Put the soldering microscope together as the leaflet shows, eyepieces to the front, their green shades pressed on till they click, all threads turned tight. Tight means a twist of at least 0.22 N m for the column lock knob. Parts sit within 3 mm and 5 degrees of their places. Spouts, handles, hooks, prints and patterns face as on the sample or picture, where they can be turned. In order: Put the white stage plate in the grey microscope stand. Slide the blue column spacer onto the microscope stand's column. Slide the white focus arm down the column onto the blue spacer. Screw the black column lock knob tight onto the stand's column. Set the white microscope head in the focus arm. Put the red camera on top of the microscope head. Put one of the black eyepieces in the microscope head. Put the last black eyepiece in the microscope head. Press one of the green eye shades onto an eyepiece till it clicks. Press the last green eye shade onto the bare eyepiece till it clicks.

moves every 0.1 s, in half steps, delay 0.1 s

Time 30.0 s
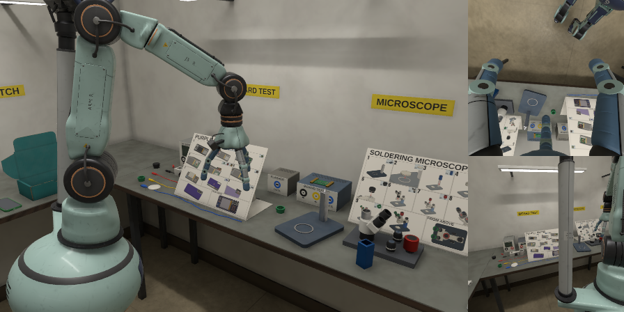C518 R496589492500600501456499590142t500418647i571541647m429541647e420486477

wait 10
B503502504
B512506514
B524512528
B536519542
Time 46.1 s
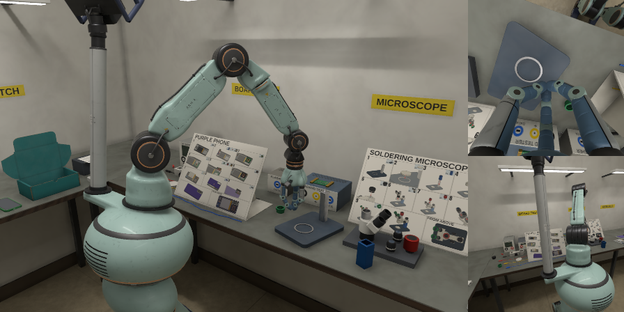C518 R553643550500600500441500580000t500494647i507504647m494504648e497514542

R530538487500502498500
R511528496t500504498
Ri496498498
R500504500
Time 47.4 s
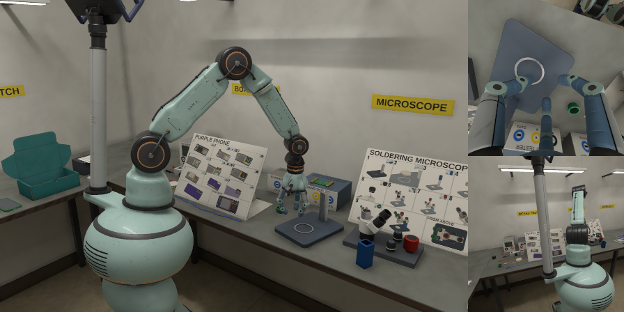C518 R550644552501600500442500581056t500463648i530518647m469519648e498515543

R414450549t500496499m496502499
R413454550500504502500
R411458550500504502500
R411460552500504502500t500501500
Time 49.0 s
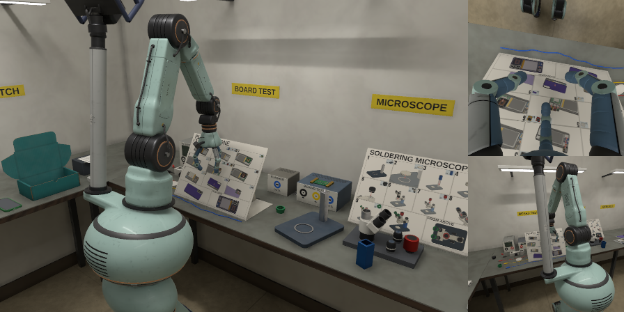C518 R472619599501600500451501587071t500457646i537522646m462522647e449490548

R415492572500504502500
R416494575500504502500
R416496577500504502500
R419498581502504502500
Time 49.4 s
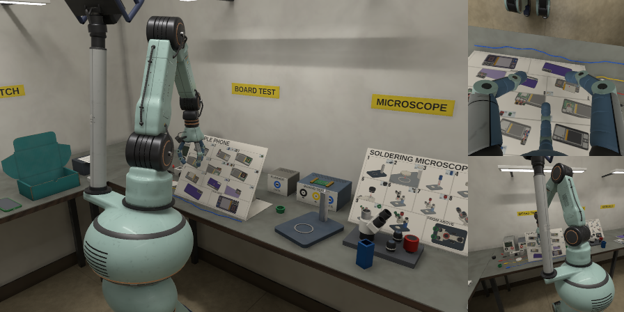C518 R453617614501600500454501589071t500457646i537522646m462521647e446492554

R424502582502504502500
R426504586500504502500
R429510589500504502500
R436516590
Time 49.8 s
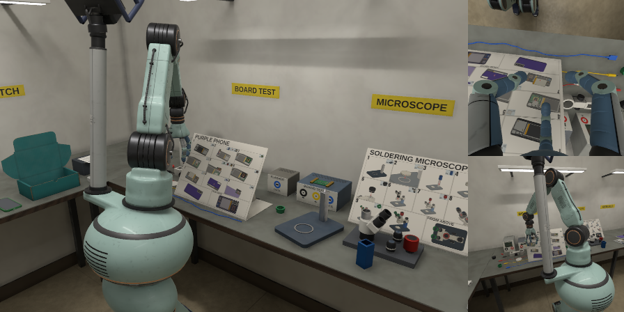C518 R435618634501600499457501590071t500457646i537522646m462521647e440498569

R444526590502504502500
R452538592502504502500
R464554590502504502500
R477568583502504502500
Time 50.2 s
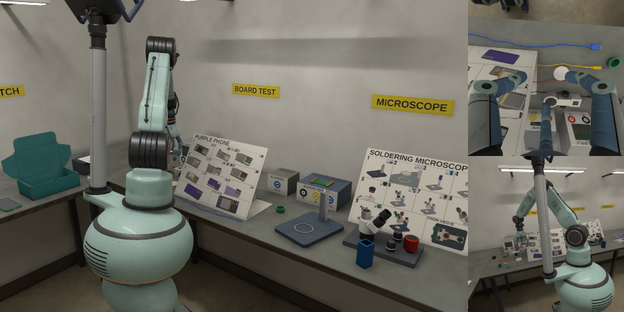C518 R424626653500600500460500592071t500457646i537522646m462521647e434510586

R489582570
R498590556502502500500
R502588536502502500500
R505576522
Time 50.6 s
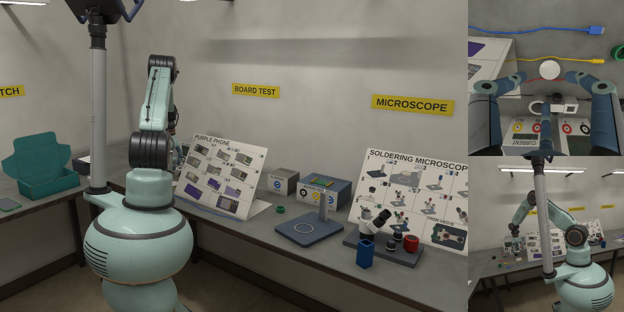C518 R422644665500600500461500592071t500457646i537522646m462521647e432526599

R504554509
R501532504
R500514500
R500506500500502500500
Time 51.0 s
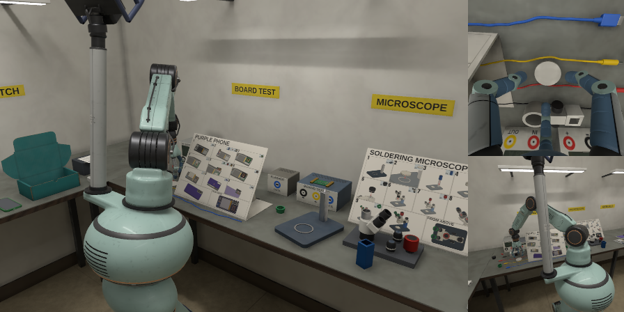C518 R422652667500600500461500592071t500457646i537522646m462521647e432531603

hold
hold
hold
R500512498
R498526498
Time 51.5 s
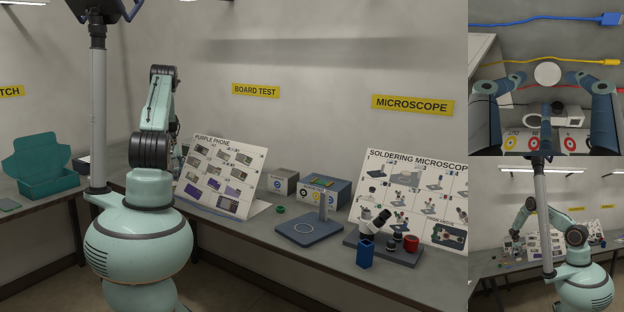C518 R422652667500600500462500593071t500457646i537522646m462521647e432532603

R494542501
R494552501
R496546501
R498528500
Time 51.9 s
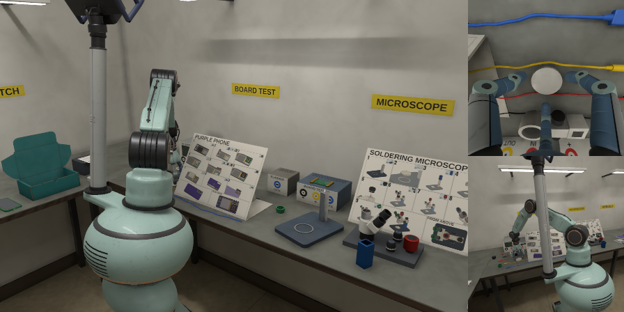C518 R421661667500600500462500593071t500457646i537522646m462521647e431537606

R500512500
hold
hold
R500504498t500505500i496498500m504498500
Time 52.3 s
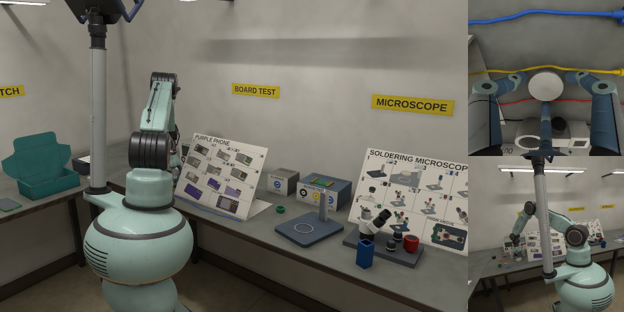C518 R421664667500600501462499593070t500457646i537521646m462521646e431539607

R500502498
hold
Rt500505500i496498500m504498500
Ri496498500m504498500
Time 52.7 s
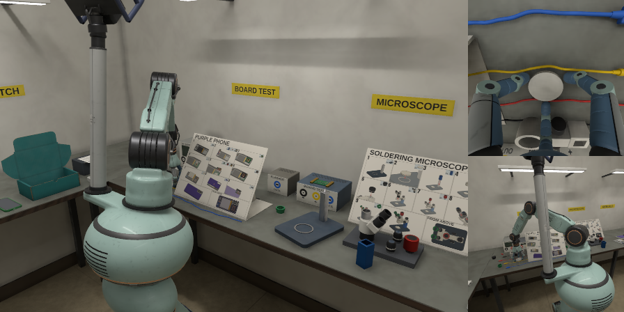C518 R421664667500600501462500593064t500461646i535520646m465520647e431539607

Rt500504500m504498500
Rt500504500i497498500m504498500
Rt500504500i497498500m504498500
Rt500499500i496498500m501500500
R500500500t500502499i497498499m504498499
Rt500505498i494496498m507496498
Ri495497499
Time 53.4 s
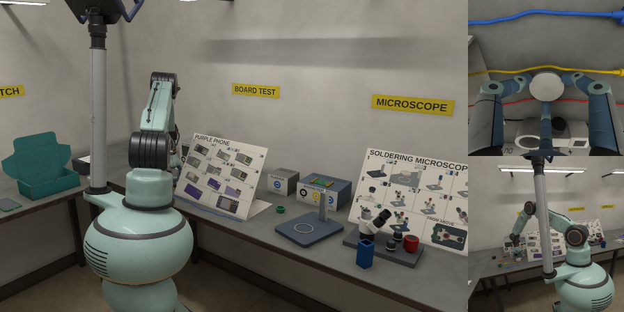C518 R421664667500600500462500593055t500466646i531518646m468519646e431539607

Rt500505499
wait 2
R500488498
R496470493
R489448478
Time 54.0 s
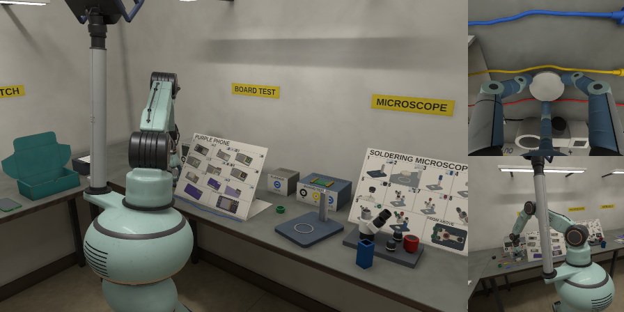C518 R421662666500600500462500593055t500467646i531518646m468519646e431536606

R481432459
R481424441500502500500
R488428425500504500500
R504438413498504500500
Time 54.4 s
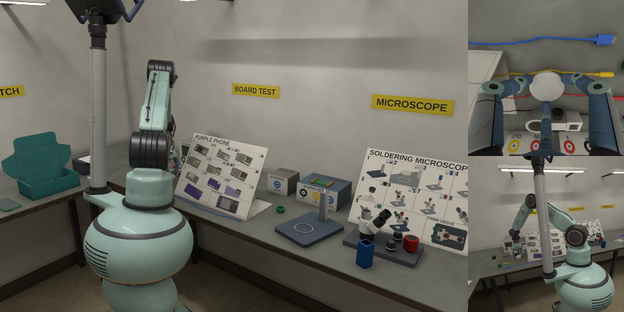C518 R418649658500600501463499593055t500467646i531518646m468519646e430525598

R519448406498506500500
R539462406498506500500
R556476410498506500500
R570486415498506500500
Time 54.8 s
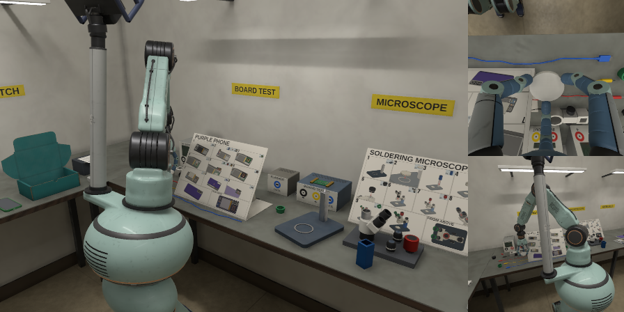C518 R422638639500600501467499594055t500467646i531518646m468519646e434509584

R577494420498506500500
R582498423498506500500i494497498m505495499
R582500427498506500500
R583504429498506498500
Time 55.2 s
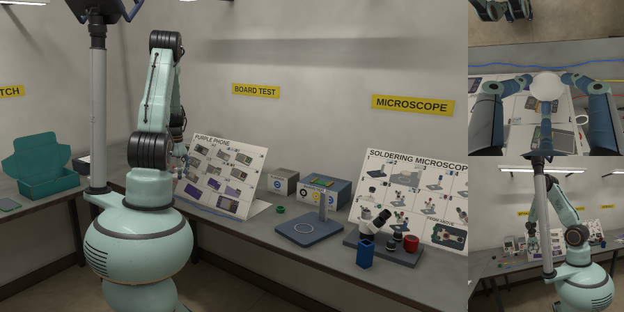C518 R438636622499600501471499596055t500467646i531518646m468519646e442501573

R585506430498506498500
R588506432500506498500
R588504434500506498500
R590504433498506498500
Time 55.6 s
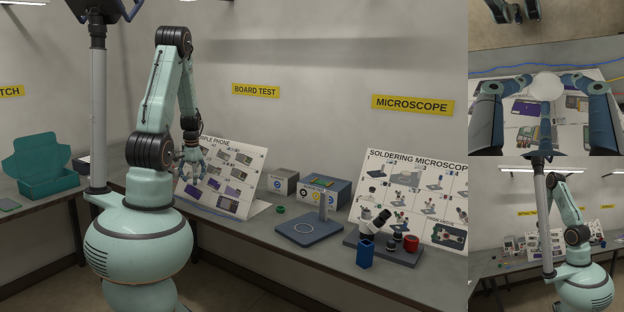C518 R457637607499600501475499597055t500467646i530518646m467518646e450498566

R590504433498506498500
R588500434500506498500i496496499m507497499
R588498432500506500500
R588494432498506500500
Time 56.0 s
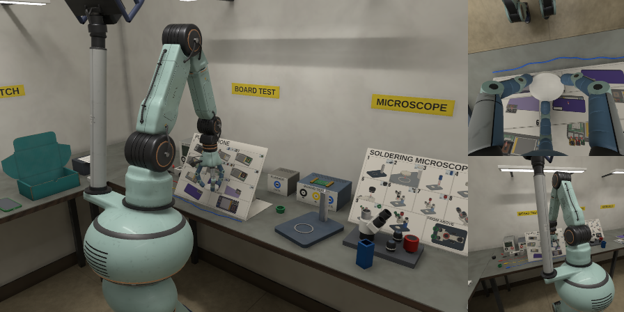C518 R476638592499600501479499598055t500467646i530518646m467518646e458497560

R588492434498506498500
R590490435500506498500
R591490437500506498500
R593492439498506498500
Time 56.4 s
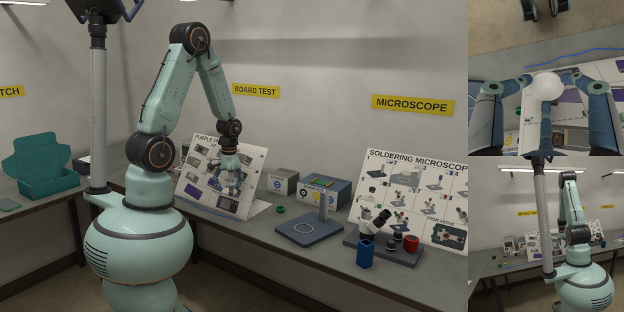C518 R495636578499600501484499599055t500466646i531517646m468518647e465496553

R596496442498506498500
R599502446498506498500
R602506449500506498500
R600510452500506498500
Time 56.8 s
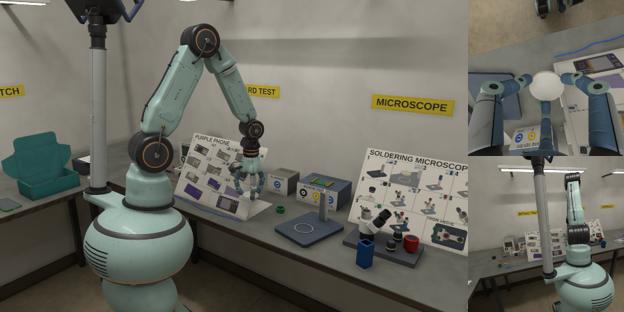C518 R516635565499600501488499599055t500466646i531517646m468518647e474499548

R600514454498506498500i494498499m505496499
R601520458498506498500
R602526460500506498500
R598532460500506498500
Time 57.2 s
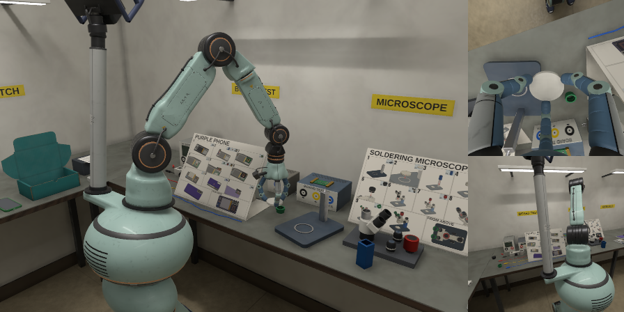C518 R538638556499600500493500600055t500467646i531518646m468518647e487506545

R592538462500504498500
R577544469500504498500
R557546479
R533538491
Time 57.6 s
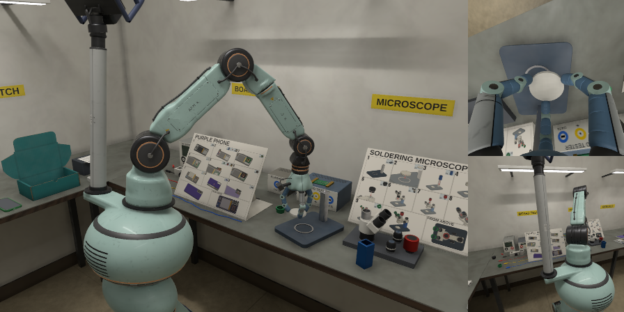C518 R557646548499600500496499600055t500467646i531518646m468518647e501518541

R514528497
R502514500i495496499m506496498
R500504500
hold
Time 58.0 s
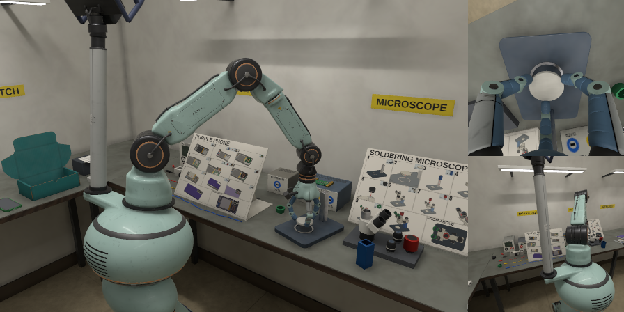C518 R562653546500600500497500600055t500467646i531518646m468518647e506523541

hold
hold
R498506500
R498514498
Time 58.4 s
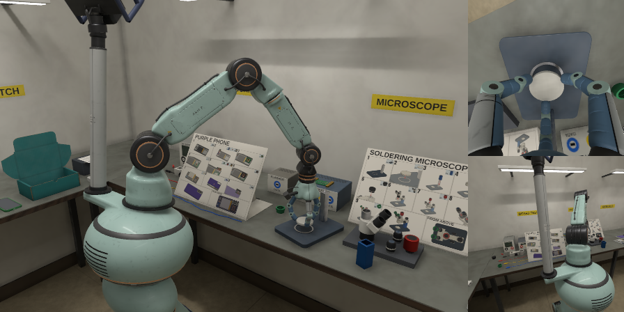C518 R562653546500600500497500600055t500466646i531518646m468518647e506523541

R496522499502500498500
R496524499
R496520499
R500512500
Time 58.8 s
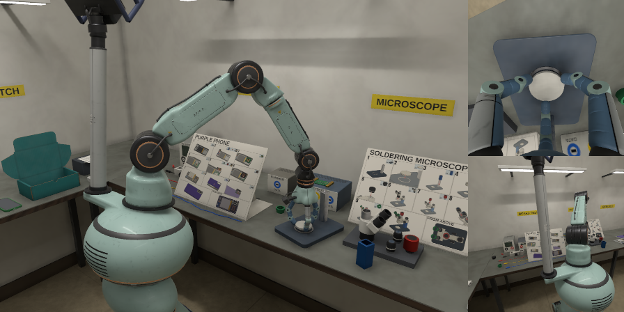C518 R561657546501600501497499600055t500466646i531518646m468518647e507525541

R500506500
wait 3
Rt500502499i497498499m503498499
Rt500499500i499500500m501500500
Rt500498500i502501500m498501500
Rt500496500i504502500m496502500
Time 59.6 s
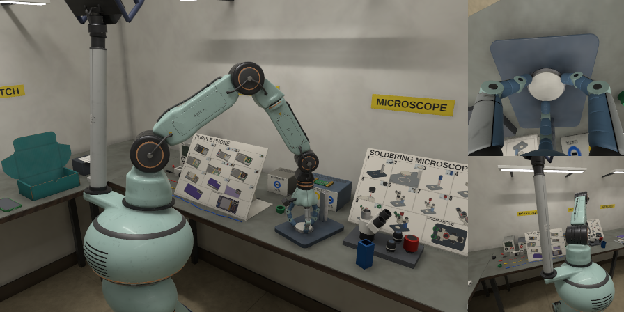C518 R561658546501600501497499600056t500465646i531518646m468518647e508526541

Rt500496500i504502500m496502500
Rt500496500m498501500
Rt500497500
hold
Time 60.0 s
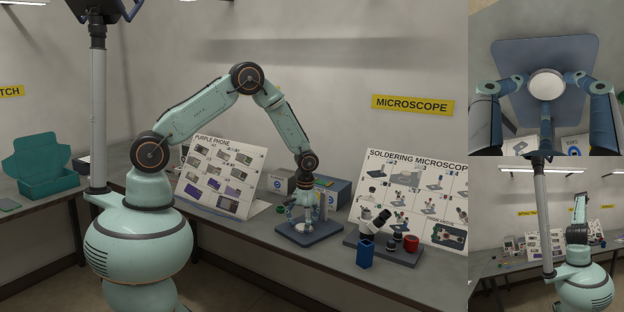C518 R561658546501600501497499600065t500460646i535520646m464520647e508526541

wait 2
R500488500m500501500
R502472498
R509452484500504500500
R518436468500506500500
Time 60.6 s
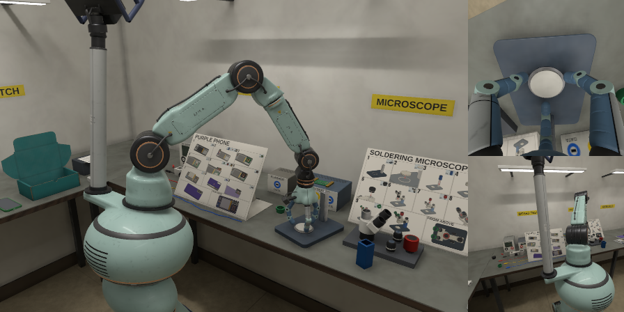C518 R561655546501600501497499600066t500459646i535520646m464520647e507524541

R532430448500510500500
R541436432498514500500
R551446423498514502500
R557456424500514502500
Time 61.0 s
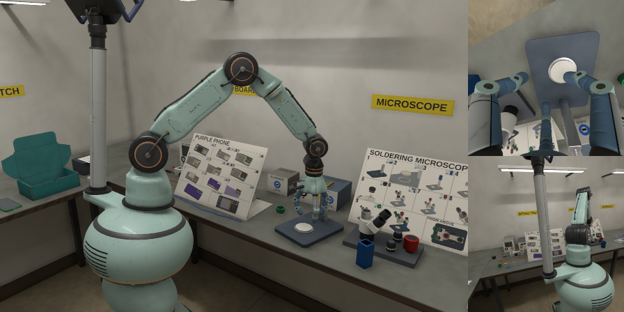C518 R567641535501600501504499600066t500459646i535520646m464521647e503519535

R561460423500514500500
R563464423498514500500
R565468421498516500500
R565474421500516500500
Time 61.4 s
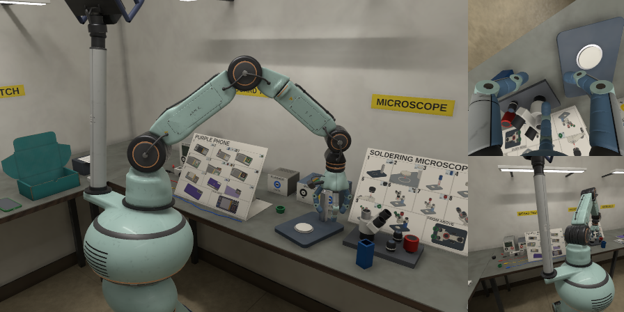C518 R580632519500600501514499599066t500459646i535520646m464521647e507522526

R565488421500514500500
R563504423498514500500
R552524438498512498500
R537534455500510498500
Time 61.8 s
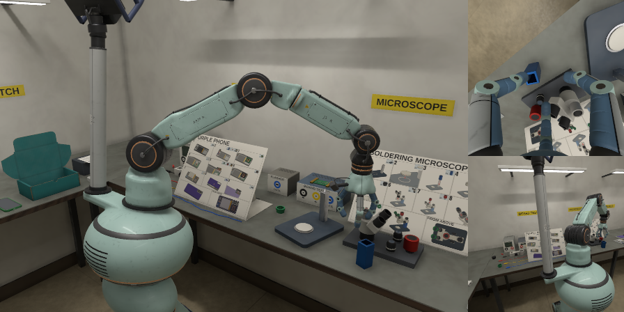C518 R594629502499600500526500597066t500459646i535520646m464521647e515535516

R521532475
R510524490
R503512497
R500504500
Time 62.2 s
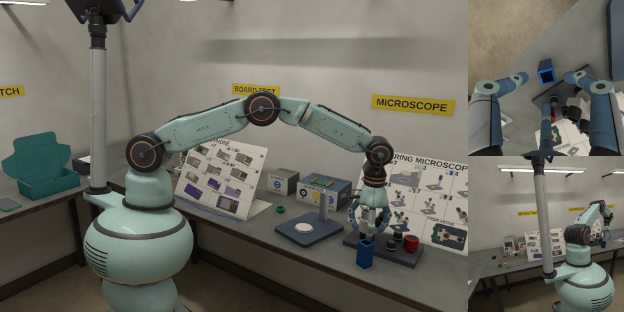C518 R600636495500600500530500595066t500459646i535520646m464521647e519545512

hold
hold
hold
R498514500t500502500i497499500m503498500
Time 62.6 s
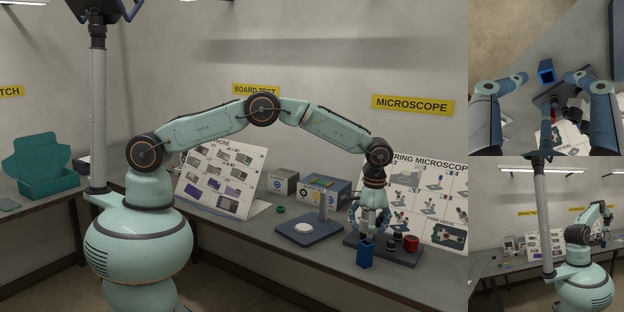C518 R600636495500600500530500595066t500459646i535520646m464521647e519545512

R498530500500498500500t500505500i493497499m507496499
R498544500t500501500i498499500m502499500
R496550501498498500500t500505499i494496499m506496499
R498544500t500500501i501501500m499500500
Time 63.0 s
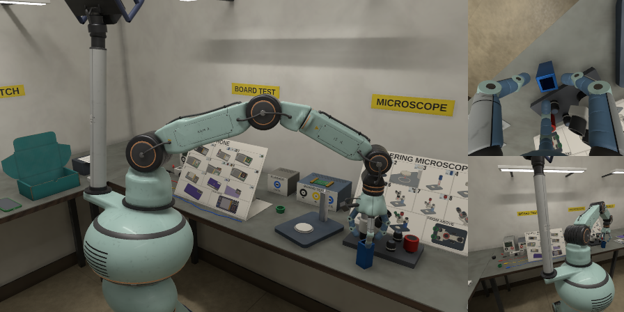C518 R599643496500600500529500596058t500462646i531518646m468518646e520547512

R498530500t500500501
R500514500i503502501
Rt500499500
hold
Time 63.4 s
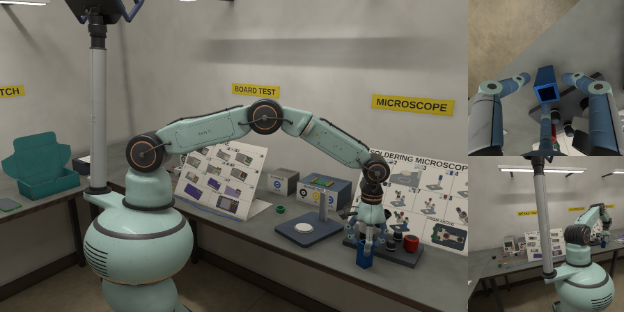C518 R599649496500600499528501596058t500463647i532519646m468518646e522550512

hold
Rt500506500i496497500m504498501
hold
Rt500506500i495497500m504498500
Rt500506500i495497500m505497500
Rt500506500i495498500m505497500
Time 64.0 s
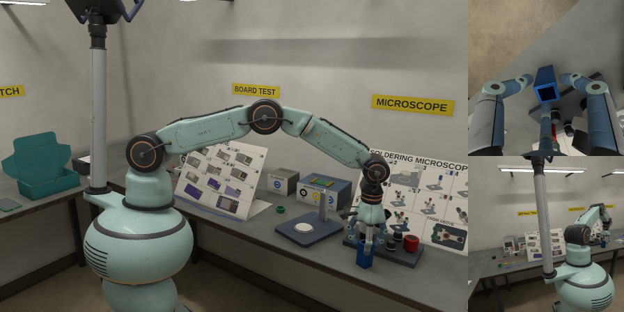C518 R599649496500600499528501596050t500468647i529517647m471516647e522550512

Rt500506500i495497500m505497500
Rt500500499i495497500m505497500
Rt500502499i498499499m502499499
Rt500508497i493496497m508495497
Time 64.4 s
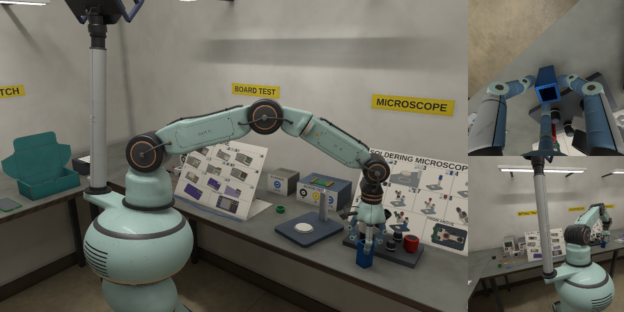C518 R599649496500600499528501596041t500472647i525514647m475514647e522550512

Rt500514496i487493494m514492494
Rt500516494i483490492m517490492
hold
Rt500514495
Ri485490493m516489492
hold
